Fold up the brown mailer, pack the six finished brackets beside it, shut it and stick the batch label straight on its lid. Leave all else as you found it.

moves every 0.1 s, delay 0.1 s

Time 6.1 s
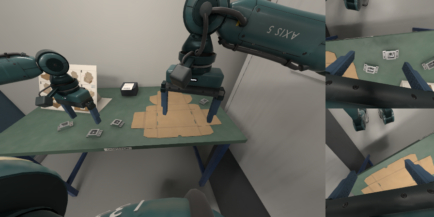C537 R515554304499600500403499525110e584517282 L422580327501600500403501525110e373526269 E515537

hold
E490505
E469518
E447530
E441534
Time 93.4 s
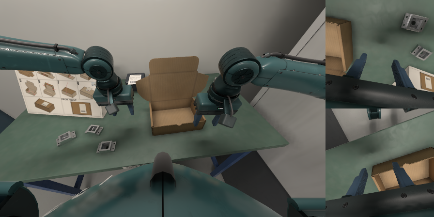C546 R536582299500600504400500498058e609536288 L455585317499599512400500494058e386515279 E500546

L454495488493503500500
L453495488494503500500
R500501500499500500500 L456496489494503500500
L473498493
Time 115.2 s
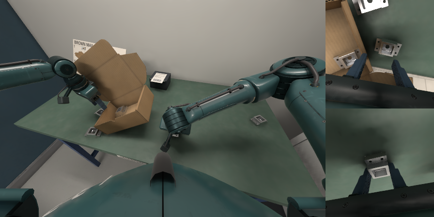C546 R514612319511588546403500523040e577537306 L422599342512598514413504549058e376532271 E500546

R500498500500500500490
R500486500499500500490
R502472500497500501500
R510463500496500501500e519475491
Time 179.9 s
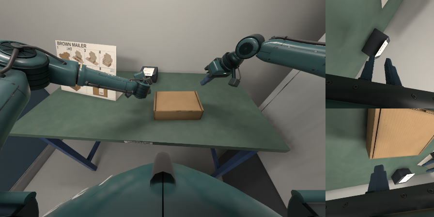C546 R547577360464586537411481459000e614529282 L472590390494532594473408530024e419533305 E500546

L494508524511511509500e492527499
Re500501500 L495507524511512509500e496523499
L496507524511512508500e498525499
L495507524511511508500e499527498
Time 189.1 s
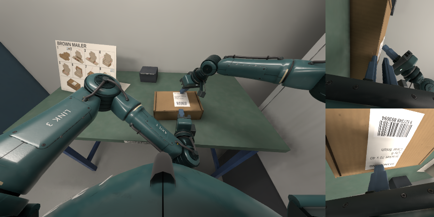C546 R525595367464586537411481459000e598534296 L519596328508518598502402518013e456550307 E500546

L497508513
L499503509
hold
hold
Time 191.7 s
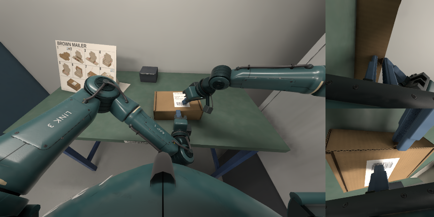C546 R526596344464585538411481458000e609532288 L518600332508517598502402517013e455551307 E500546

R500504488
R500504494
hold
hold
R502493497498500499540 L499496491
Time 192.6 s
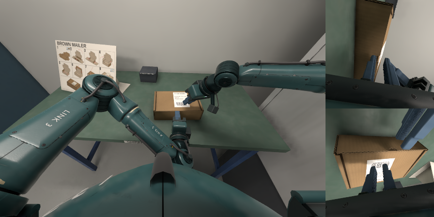C546 R528587342465586537411481459024e612528284 L512594326508518598502402518027e450546308 E500546

R523471524e504492494 L457473504e458471502
R524473526e502492496 L457473507e454471499
R523475525e501494498 L457474510e452470493
R514485515e500497499 L457476512e449470489
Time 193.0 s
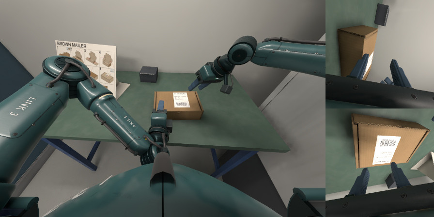C546 R539574353465586536411481459050e613525282 L494582328508518598502402518050e430534308 E500546

L460478511e450472485
R500500501 L475486506e470484488
L492495502e489494496
hold
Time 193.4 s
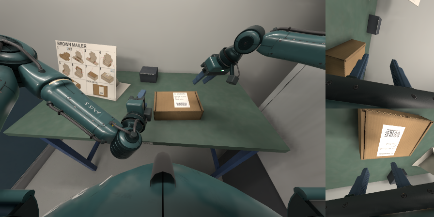C546 R541572355465586536411481459050e613525282 L480575331508518598502402518050e416526303 E500546

hold
hold
hold
hold
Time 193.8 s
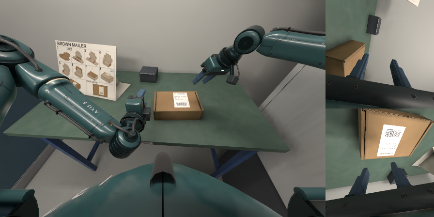C546 R541572355465586536411481459050e613525282 L480575331508518598502402517050e416526303 E500546

hold
hold
hold
hold
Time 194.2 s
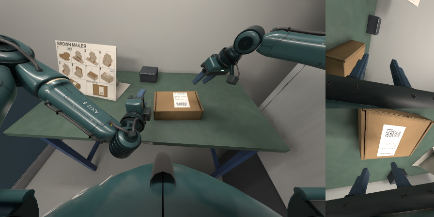C546 R541572355465586536411481459050e613525282 L480575331508518598502402517050e416526303 E500546

hold
hold
hold
hold
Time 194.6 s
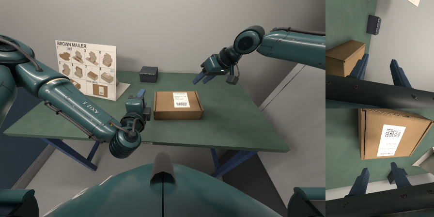C546 R541572355465586536411481459050e613525282 L480575331508518598502402517050e416526303 E500546

done
